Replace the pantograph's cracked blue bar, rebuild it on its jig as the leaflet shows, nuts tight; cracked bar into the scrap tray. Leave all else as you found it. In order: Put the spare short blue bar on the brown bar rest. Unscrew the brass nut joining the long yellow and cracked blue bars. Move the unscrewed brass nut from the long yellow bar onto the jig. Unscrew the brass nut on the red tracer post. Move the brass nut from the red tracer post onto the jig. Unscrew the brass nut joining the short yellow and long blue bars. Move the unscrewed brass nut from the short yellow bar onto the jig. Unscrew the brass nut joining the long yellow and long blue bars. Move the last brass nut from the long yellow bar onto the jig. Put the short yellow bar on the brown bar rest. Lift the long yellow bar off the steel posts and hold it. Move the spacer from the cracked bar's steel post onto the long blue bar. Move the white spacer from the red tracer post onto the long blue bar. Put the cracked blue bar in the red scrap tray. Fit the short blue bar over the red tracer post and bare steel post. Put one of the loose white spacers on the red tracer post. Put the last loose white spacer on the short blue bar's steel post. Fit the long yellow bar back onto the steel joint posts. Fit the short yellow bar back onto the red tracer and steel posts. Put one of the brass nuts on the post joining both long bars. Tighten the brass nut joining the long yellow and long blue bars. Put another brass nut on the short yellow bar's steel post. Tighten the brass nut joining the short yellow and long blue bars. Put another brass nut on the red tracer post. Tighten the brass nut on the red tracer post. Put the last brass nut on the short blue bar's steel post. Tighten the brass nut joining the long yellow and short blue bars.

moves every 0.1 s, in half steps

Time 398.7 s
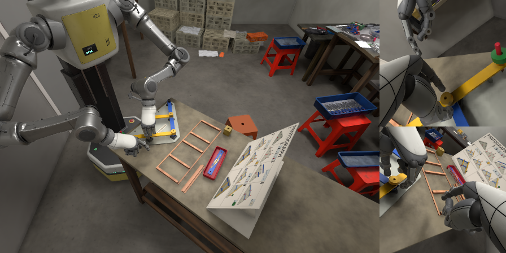C549 R444678366500600500599500517000t527586601i531619631m506544570r489541563e331634356 L454690405499600500486500599019t514474634i516425635m507453580r489456571e487647511

L499498504500466500500
L499498502498468499500
L499500502501470498500
L499498502501472498500
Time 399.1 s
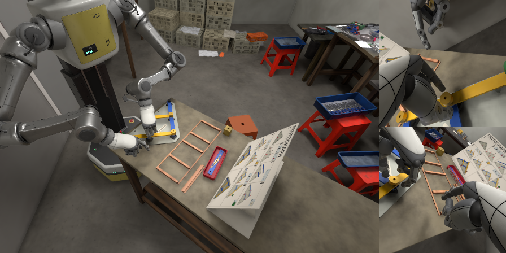C549 R444678366500600500599500517000t527586601i531619631m506544570r489541563e331634356 L454690405499600500463500593019t514474634i516425635m507453580r489456571e481652509

L499498502500478500500
L499498502500486500500
hold
hold
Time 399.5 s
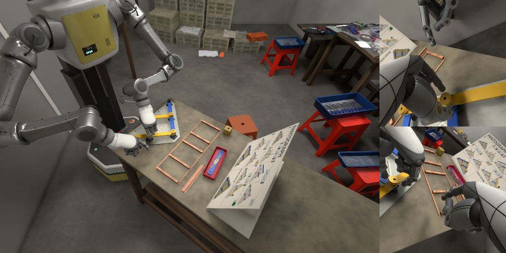C549 R444678366500600500599500517000t527586601i531619631m506544570r489541563e331634356 L454690404499600500452499588019t514474634i516425635m507453580r489456571e478654507

Li500499500
Lt501496500i500503500
Lt501495500i500504500
hold
Lt501496500i500504500
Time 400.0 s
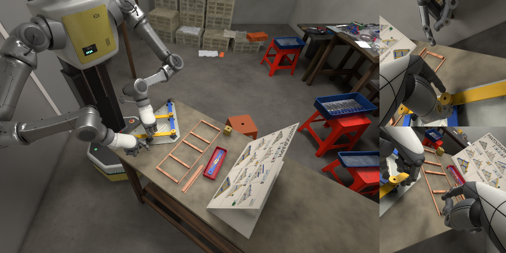C549 R444678366500600500599500517000t527586601i531619631m506544570r489541563e331634356 L454690404499600500453500588014t515471634i517427635m507453580r489456571e478654507

Lt500501500i500504500
Li500504500
Li500504500
Li500504500
Lt500498500i500501500
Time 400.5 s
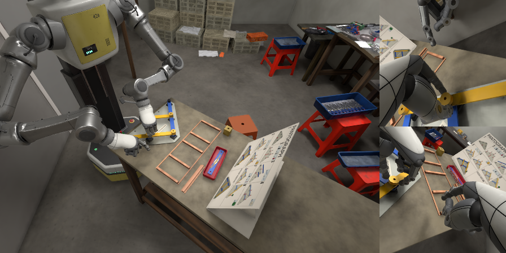C549 R444678366500600500599500517000t527586601i531619631m506544570r489541563e331634356 L454690404499600500453500588013t515472634i517432636m507453580r489456571e478654507

Lt501491498i501506498m500500498r500500499
Lt501489498i501508497m500500496r500500497
Lt501492498i501507498
Lt501492498i501508498m500500497r500500497
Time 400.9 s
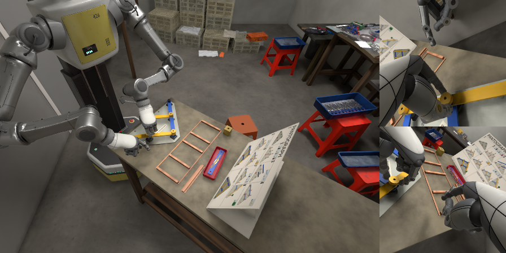C549 R444678366500600500599500517000t527586601i531619631m506544570r489541563e331634356 L454690405499600500453500588010t515470634i517433635m507453577r489456568e478654507

Lt500492498m500500497r500500497
Lt500492498m500500497r500500497
Lt500491498i501509497m500500497r500500497
Lt500491498m500500497r500499497
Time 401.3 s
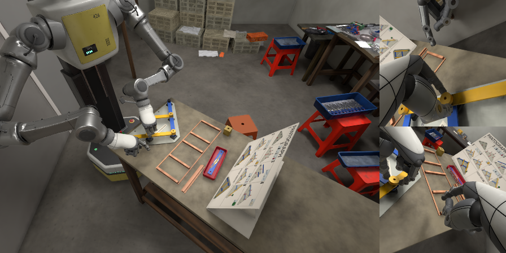C549 R444678366500600500599500517000t527586601i531619631m506544570r489541563e331634356 L454690404499600500453500588010t515470634i517433635m507453573r489456564e478654507

Lt500490498m500500497r500499497
L499498504t500490498m500500497r500499497
Lt501489498i502509498m500500497
Lt501489497i502510497m500499497r500499498
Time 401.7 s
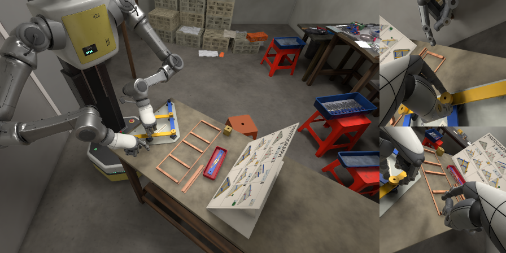C549 R444678366500600500599500517000t527586601i531619631m506544570r489541563e331634356 L454690405499600500453500588010t515469634i517433635m507453569r489455561e478654507

Lt500490497r499498499
Lt500490497i501512496
Lt500489497
L497498501500504500500t500488497
L497498503500522500500t500488497i502512497
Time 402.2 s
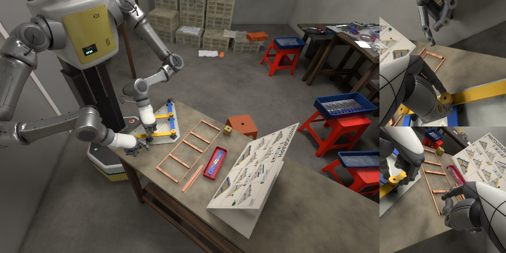C549 R444678366500600500599500517000t527586601i531619631m506544570r489541563e331634356 L453690405499600500455499589010t515469634i517433635m507452568r488453560e479654507

L499498504498540499500t500488497e537468515
L499498502498550499500t500488497i502513496
L499498502500550500500t500487497i502514496
L499498504499550502500t500486496i502515495
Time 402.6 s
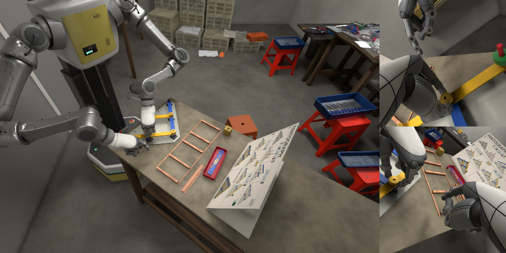C549 R444678366500600500599500517000t527586601i531619631m506544570r489541563e331634356 L453690404501600500489500599010t515469634i517433635m507452568r488453560e487647510

L499498504499550502500t501485496i503516495
L499498504499550502500t501484495i503517494
L499498504500550500500t501484495
L499498504500550500500t501484495
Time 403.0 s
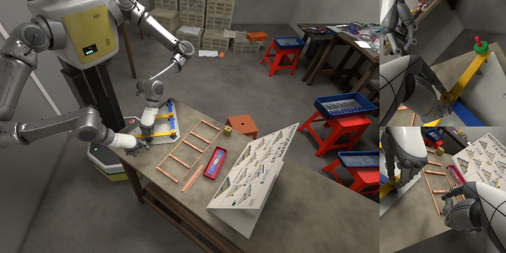C549 R444678366500600500599500517000t527586601i531619631m506544570r489541563e331634356 L453690405501600500527500596009t516468634i517433635m507452568r488453560e494636510

L499498504501550503500t500485496
L499498504501550503500t500485496
L499496504500544500500t500485496
L499496504500526500500t500485495
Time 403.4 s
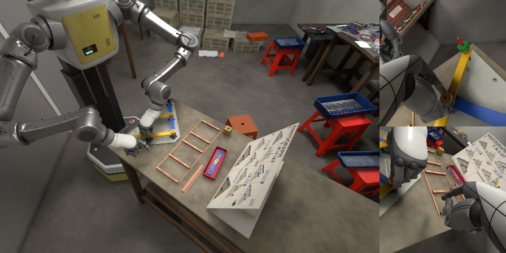C549 R444678366500600500599500517000t527586601i531619631m506544570r489541563e331634356 L453690404500600500557500582009t515468634i517433635m507452568r488453560e499623505

Lt500485495
Lt500485495
Lt500485496
L499498504500500500500t500489497i502512496
Lt500497499i501504499
Lt500501500i500499500
hold
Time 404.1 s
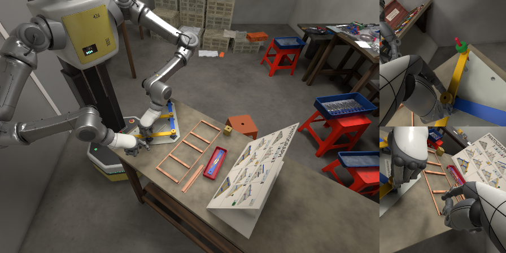C549 R444678366500600500599500517000t527586601i531619631m506544570r489541563e331634356 L453690405500600500558500581012t515470634i516430636m507452568r488453560e500622505

Lt500501500
Lt500501500i500500499
Lt499503500i500497500
Lt499504500i500496500
Lt500503500
Lt500501500i500497500m500501505r500502505
Lm500502508r501503507
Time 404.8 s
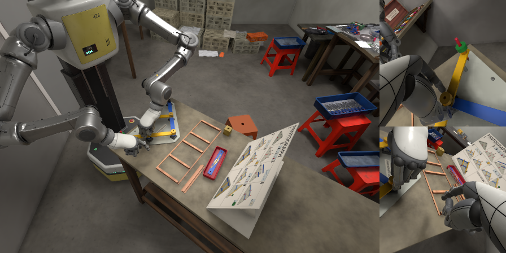C549 R444678366500600500599500517000t527586601i531619631m506544570r489541563e331634356 L453690405500600500558500581018t515473634i516426635m507452568r488453560e500622505

Lm500502508r501503507
Lm499500507r500501506
L499498504500496500500m499500502
L499498504500488500500m500500502r500500503
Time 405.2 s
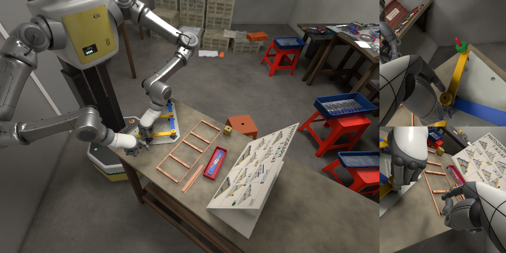C549 R444678366500600500599500517000t527586601i531619631m506544570r489541563e331634356 L453690405500600500557500582018t515473634i516424635m507454578r489456570e500622505

L499498502500478500500t500501500m500499502
L499498502500472500500m500499502
L497498503500468500500m500499502
L499500504500466500500
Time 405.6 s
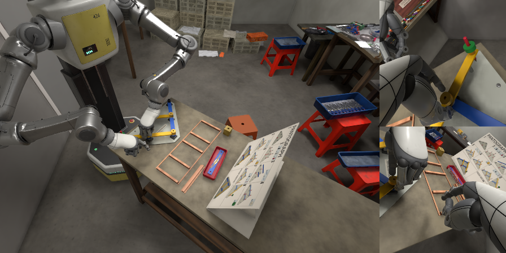C549 R444678366500600500599500517000t527586601i531619631m506544570r489541563e331634356 L453690405499600501540500592019t515474634i516424635m507453580r489456571e498629508

L499498502498464499500
L499498502498464499500
L501500503501464498500
L499500502501466498500
